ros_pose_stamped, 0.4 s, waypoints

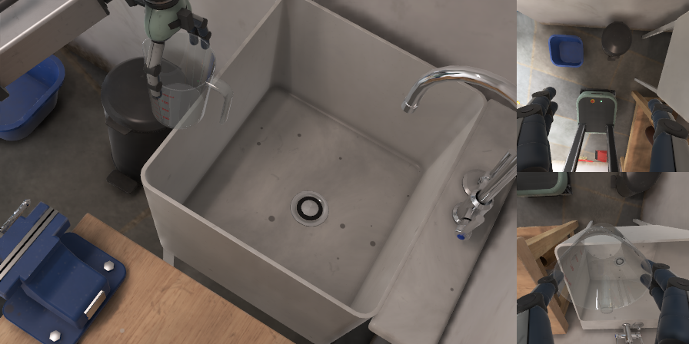R 559 -439 1023, 0 -21 -98, 100 1 -1, 111, tips 0 -66 146, 12 62 147, -12 62 147. L 624 -48 1034, 0 0 -100, 0 -100 0, 126, tips 0 75 145, 12 -74 147, -12 -74 147. Camera -1 -817 1954, 44 15 -89, 52 -85 11
right_pose: {position: {x: 0.5587, y: -0.4390, z: 1.0229}, orientation: {x: 0.700, y: 0.706, z: -0.075, w: 0.071}}
right_gripper: {position: 0.1110}
right_thumb: {thumb_x: 0.0000, thumb_y: -0.0659, thumb_z: 0.1460}
right_index: {index_x: 0.0115, index_y: 0.0618, index_z: 0.1466}
right_middle: {middle_x: -0.0115, middle_y: 0.0624, middle_z: 0.1465}
left_pose: {position: {x: 0.6237, y: -0.0477, z: 1.0343}, orientation: {x: -1.000, y: 0.000, z: 0.000, w: 0.001}}
left_gripper: {position: 0.1261}
left_thumb: {thumb_x: 0.0000, thumb_y: 0.0752, thumb_z: 0.1454}
left_index: {index_x: 0.0115, index_y: -0.0741, index_z: 0.1465}
left_middle: {middle_x: -0.0115, middle_y: -0.0741, middle_z: 0.1465}

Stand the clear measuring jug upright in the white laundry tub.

right_pose: {position: {x: 0.5656, y: -0.5419, z: 1.0021}, orientation: {x: 0.701, y: 0.705, z: -0.077, w: 0.076}}
right_gripper: {position: 0.0969}
right_thumb: {thumb_x: 0.0000, thumb_y: -0.0528, thumb_z: 0.1485}
right_index: {index_x: 0.0115, index_y: 0.0492, index_z: 0.1480}
right_middle: {middle_x: -0.0115, middle_y: 0.0488, middle_z: 0.1479}
left_pose: {position: {x: 0.6236, y: -0.0473, z: 1.0344}, orientation: {x: -1.000, y: 0.000, z: 0.000, w: 0.000}}
